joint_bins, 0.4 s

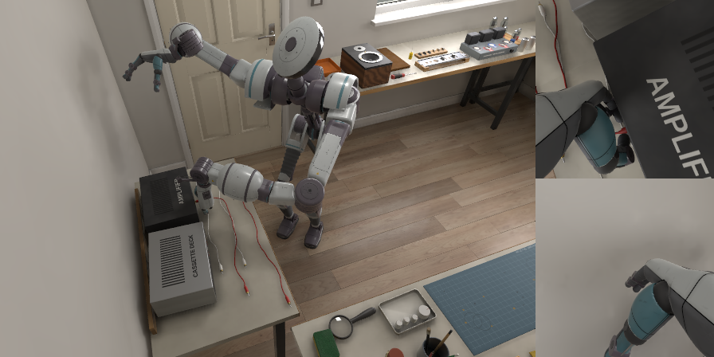R joints 85 108 -11 138 63 -100 129, 493 -536 553, 75 -12 -65, 1 -98 19, 119, tips 21 -14 152, 30 130 154, 6 130 155. L joints 103 4 -80 92 75 -92 138, 591 -296 42, -41 -57 -71, -43 -57 70, 13, tips 23 -36 133, 26 -82 135, 9 -56 85. Torso joints 347. Base. Camera 1464 499 1277, -64 -32 -70, -42 91 -4

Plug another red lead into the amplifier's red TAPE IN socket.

129 128 127 128 128 128 128 255 128 128 128 128 128 128 128 128 128 138 134 128 139 130 124 113 26 128 128 128 128 130 128 128 129 133 128 128 128 128
